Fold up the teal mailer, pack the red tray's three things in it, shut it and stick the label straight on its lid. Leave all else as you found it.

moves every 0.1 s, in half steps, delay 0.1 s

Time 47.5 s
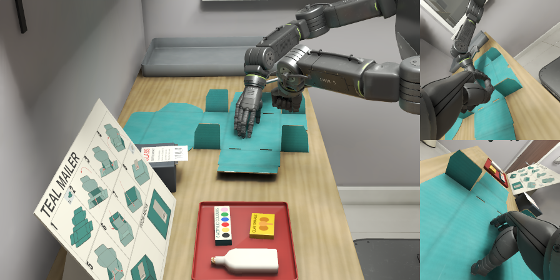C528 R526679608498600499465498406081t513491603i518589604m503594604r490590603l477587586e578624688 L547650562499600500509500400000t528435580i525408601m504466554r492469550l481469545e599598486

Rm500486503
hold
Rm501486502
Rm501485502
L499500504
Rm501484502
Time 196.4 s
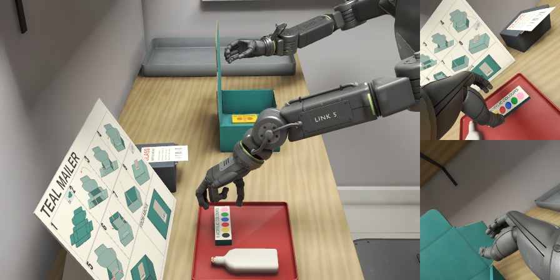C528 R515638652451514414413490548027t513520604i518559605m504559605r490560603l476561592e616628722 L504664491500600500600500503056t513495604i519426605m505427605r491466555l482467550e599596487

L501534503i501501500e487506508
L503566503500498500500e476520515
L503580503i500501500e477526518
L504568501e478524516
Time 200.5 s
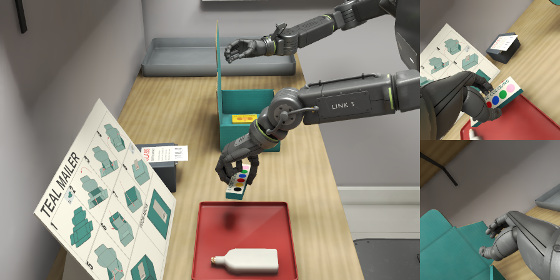C528 R515638652451514414413489548027t513520604i518559605m504559605r490560603l476561592e616628722 L513655499499600499598500480030t513483604i520441605m506441605r492465547l482465543e608594482

L533490640501552498500
L533492640500552500500
L533492642500552500500
L531492641502552501500
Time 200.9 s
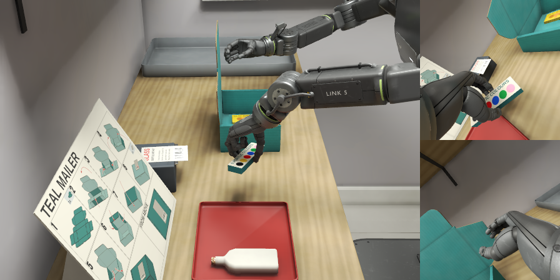C528 R514638652451514414413490548027t513520604i518559605m504559605r490560603l476561592e616628722 L519653523500600499587500451030t513483604i520441605m506441605r492465547l482465543e605592483

L531492641503552499500e449490531
L529494640503550499500e443490538
L526494642501550498500e436490546
L520496642500550500500e428496556
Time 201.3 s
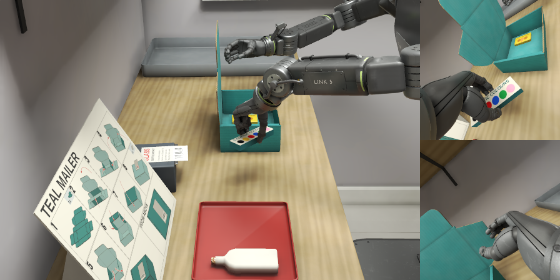C528 R514638652450514414413490548027t513520604i518559605m504559605r490560603l476561592e616628722 L523652545499600499570500428030t513483604i520441605m506441605r492465547l482465543e598591487

L514498642500552500500e423498567
L507500642502552501500e419506576
L503502640502550501500e418510586
L501502642502550501500e423516592
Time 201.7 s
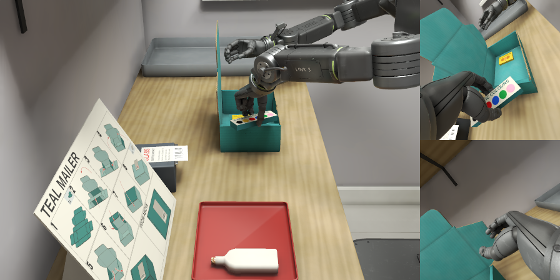C528 R514638653450514414413490548027t513520604i518559605m504559605r490560603l476561592e616628722 L525651568500600499547499412030t513483604i520441605m506441605r492465547l482465543e586590497

L499502641502550501500e423520605
L499504641502550501500
L498512639502550501500
L498538620500544500500
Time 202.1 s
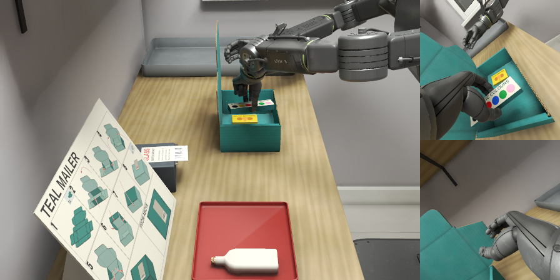C528 R514638653450514414413490548027t513520604i518559605m504559605r490560603l476561592e616628722 L524652590500600499520499402030t513483604i520441605m506441605r492465547l482465543e574593512

L495576589500532500500
L494602555502520501500e477568575
L494612525
L496602507
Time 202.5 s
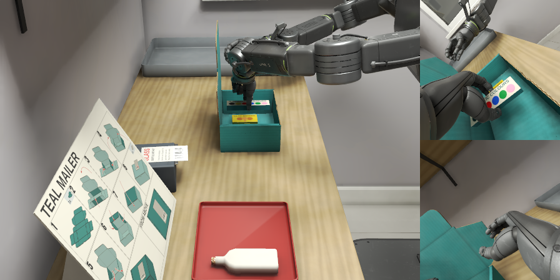C528 R514638653450514414413490548027t513520604i518559605m504559605r490560603l476561592e616628722 L523661607500600499500499400030t513483604i520441605m506441605r492465547l482465543e567601528

L496582499t502487498r500499500
L499554497
L501530498
L501512498
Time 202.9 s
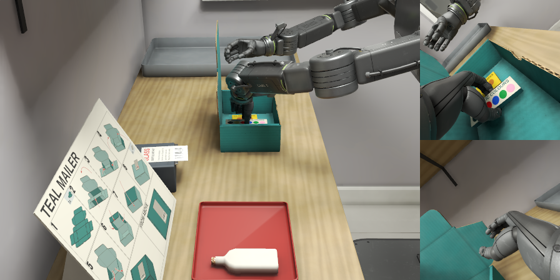C528 R514638653451514414413490548027t513520604i518559605m504559605r490560603l476561592e617628722 L522675608500600500498500400030t513483604i520441605m506441605r492465547l482465543e567610533

hold
hold
Lm499505499
Lt500490498i499505499m499504499
Lt500497500i500502500m500501500
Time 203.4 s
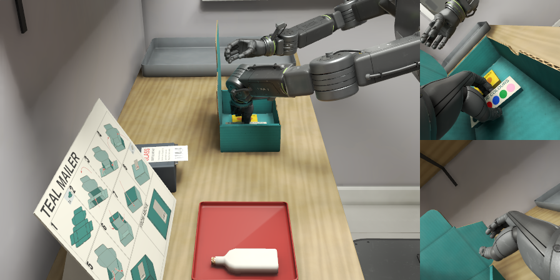C528 R515638653451514414413490548027t513520604i518559605m504559605r490560603l476561592e616628722 L522677608499600501498501400030t514483605i520441605m506441605r492464547l482465543e567611533

Lt500501500i500499500m500499500
Lt500501500m501498500
Lt500501500i500498500m500497500
Lt500502500i500497500m500496500
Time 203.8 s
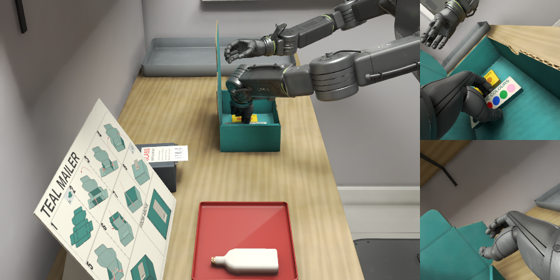C528 R514638653451514414413490548027t513520604i518559605m504559605r490560603l476561592e616628722 L522677608499600501498501400032t514486605i520440605m506441605r492464547l482465543e567611533

Lt500504500i500494500m500493501r500501501l500501501
Lt499503500m500492501r500501504l500500502
Lt499501500m500492501r500501503l500501503
Lt499499500m499493500r500501506l501502503
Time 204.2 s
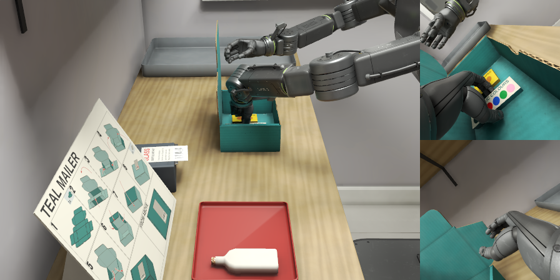C528 R514638653451514414413490548027t513520604i518559605m504559605r490560603l476561592e616628722 L522677608499600500498500400040t514489605i520435606m506437605r492465548l482465544e567611533

L503492499l501501504
L507454498l500500503
L510408495500498500500m500501500r500500502e497442478
L514376484500494500500m500503500l500500501
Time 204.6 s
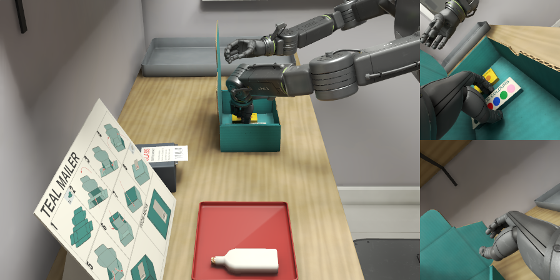C528 R514638653451514414413490548027t513520604i518559605m504559605r490560603l476561592e617628722 L522676608500600500498500400043t513488605i520434605m505430605r492466554l482467548e567610533

L516370472500486500500m500504500l501501501
L515394450500472500500
L510428432500462500500
L508460418501454498500e537450422
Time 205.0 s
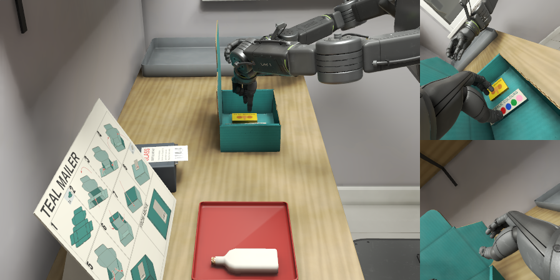C528 R515638653451514414413490548027t513520604i518559605m504559605r490560603l476561592e617628722 L524657605499600500505500400042t513488605i520434605m505433605r492466555l482467549e568598524

L508480414501450498500e539456427
L506490413501450498500e542460432
L506494413500450500500
L505494415500450500500
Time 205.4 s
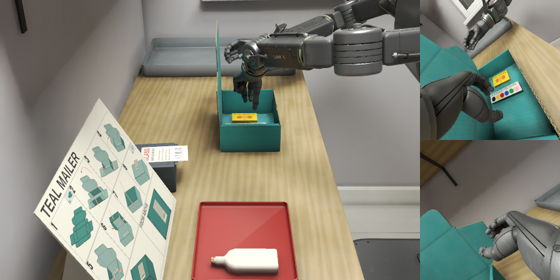C528 R514638653451514414413490548027t513520604i518559605m504559605r490560603l476561592e616628722 L524652592499600500531500405041t513488605i520434605m505434605r492466555l483467550e574590512

L505494415500450500500
L507494416500450500500
L507494416501448498500
L505494415501448498500
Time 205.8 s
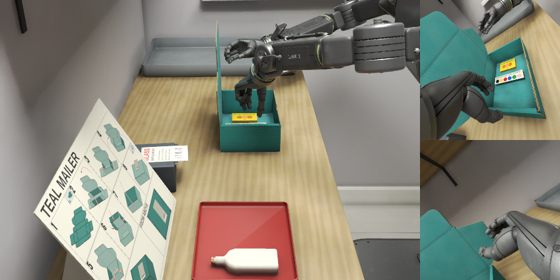C528 R514638653451514414413490548027t513520604i518559605m504559605r490560603l476561592e616628722 L525651578499600500556500417041t513488605i520434605m505434605r492466555l483467550e582586502

L505494415500448500500e547490455
L504496413500450500500e546494458
L503496415500450500500e544494462
L501496416500450500500e541502465
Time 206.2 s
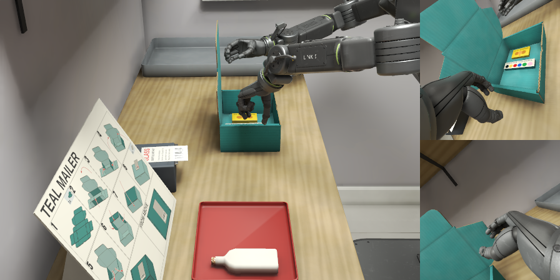C528 R514638653451514414413490548027t513520604i518559605m504559605r490560603l476561592e616628722 L526651564500600500578500437041t513488605i520434605m505434605r492466555l483467550e590584495

L499498415498448499500
L497496415498448499500
L495498414498448499500
L495498416500448500500
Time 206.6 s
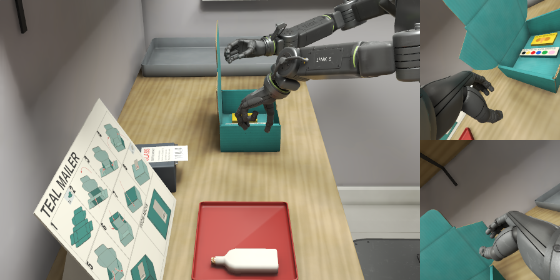C528 R514638653451514414413490548027t513520604i518559605m504559605r490560603l476561592e616628722 L526650552500600500591500458041t513488605i520434605m505434605r492466555l483467550e597585489

L495498416500450500500
L493498415500450500500
L493498415500450500500
L493498415497448501500e518502489
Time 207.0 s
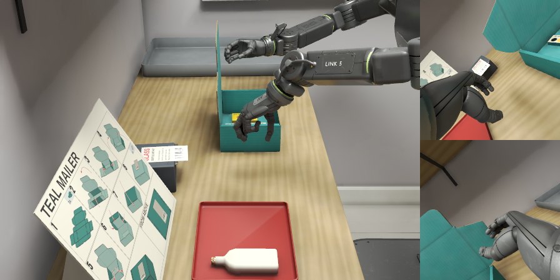C528 R514638652451514414413490548027t513520604i518559605m504559605r490560603l476561592e616628722 L524650537500600500599500489041t513488605i520434605m505434605r492466555l483467550e602587485

L495498416497448501500
L495496416498448499500
L495498416500450500500e511516493
L493498415500450500500
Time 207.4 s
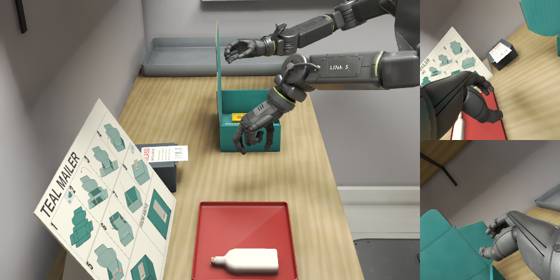C528 R514638652451514414413490548027t513520604i518559605m504559605r490560603l476561592e616628722 L523650525500600500599500514041t513488605i520434605m505434605r492466555l483467550e606588483

L493498413500448500500
L493496413498448499500
L495498416498448499500
L495498416497450501500
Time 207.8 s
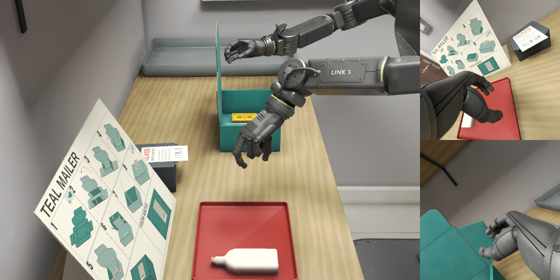C528 R514638652451514414413490548027t513520604i518559605m504559605r490560603l476561592e616628722 L522650509501600500590499544041t513488605i520434605m505434605r492466555l483467550e607590482

L495498416497450501500
L495498416498450499500
L495498416500448500500e482496509
L493498415500448500500e482492511
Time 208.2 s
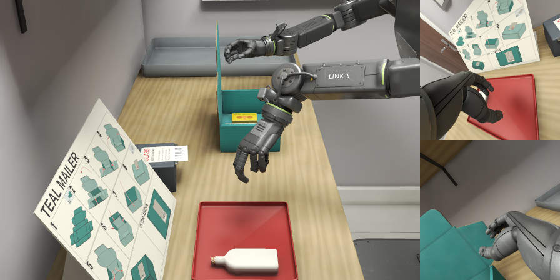C528 R514638652451514414413490548027t513520604i518559605m504559605r490560603l476561592e616628722 L521650497501600500576500565041t513488605i520434605m505434605r492466555l483467550e607590482

L493496415499448502500e477490513
L495496416498450499500e476490515
L494496418498450499500e471494518
L495496416498450499500e466496520
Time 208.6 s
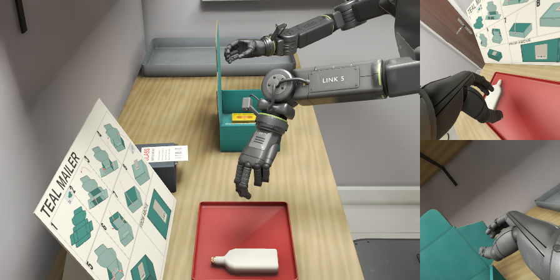C528 R514638652451514414413490548027t513520604i518559605m504559605r490560603l476561592e616628722 L519650482501600501552499586041t513488605i520434605m505434605r492466555l483467550e604589484

L495500416497448501500e458500524
L495512416497448501500
L495528420497452501500
L495560439500464500500
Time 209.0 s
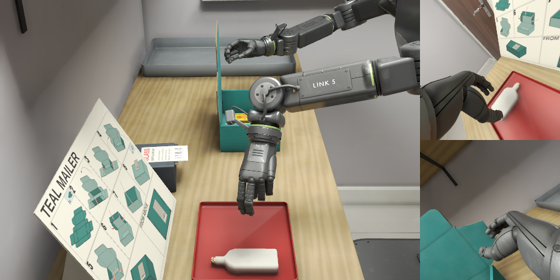C528 R514638652450514414413490548027t513520604i518559605m504559605r490560603l476561592e616628722 L518650468501600500525499597041t513488605i520434605m505434605r492466555l483467550e599589487

L498584463500478500500
L501574484
L502544494497496501500
hold
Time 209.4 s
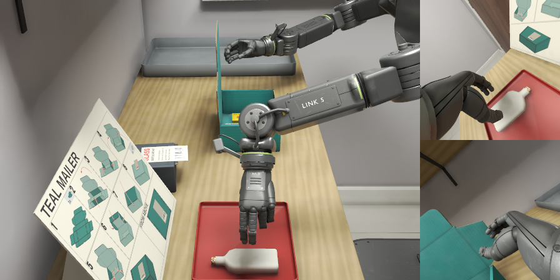C528 R514638652450514414413490548027t513520604i518559605m504559605r490560603l476561592e616628722 L517661460501600501509499600041t513488605i520434605m505434605r492466555l483467550e592594491

hold
hold
hold
L501514503t500505500i500494500m500494500
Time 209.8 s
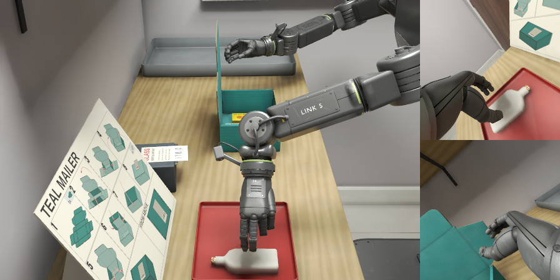C528 R514638652451514414413490548027t513520604i518559605m504559605r490560603l476561592e616628722 L517663460501600500509500600041t513488605i520434605m505434605r492466555l483467550e592595491

L503528505t500511500i500489500m500489500
L502538507t500514500i500486500m500486500
L503540505
L503536503
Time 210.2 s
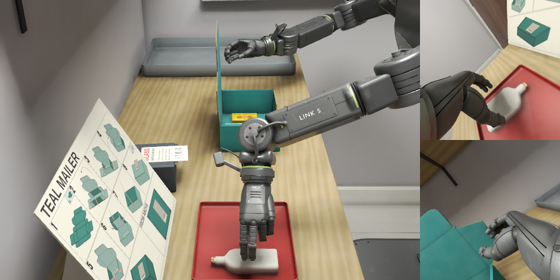C528 R514638652451514414413490548027t513520604i518559605m504559605r490560603l476561592e616628722 L517668461501600500509500600065t513499605i520422606m505422605r492466555l483467550e591597492

L503532503
L501526503
L501524503
L502520501
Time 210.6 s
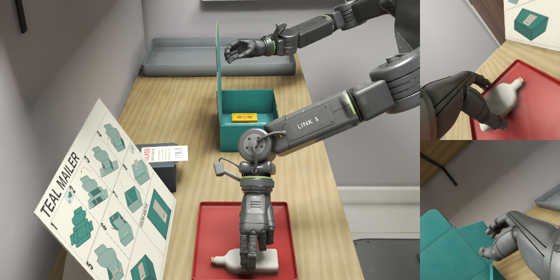C528 R514638652451514414413490548027t513520604i518559605m504559605r490560603l476561592e616628722 L517673461501600500509500600071t513503605i520419606m505419605r492466555l483467550e590600493

L502518501
L502514501
L502512501
hold
